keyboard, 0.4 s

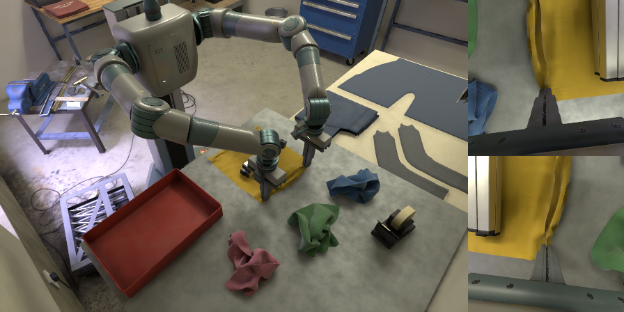R 65 873 612, 0 100 0, 67 0 -74, 2. L 235 873 762, 0 100 0, -68 0 74, 2. Base. Camera 887, -4 73 68, 100 5 0

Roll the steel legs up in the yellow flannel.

R> a2 w2 L> a2 w2 z2
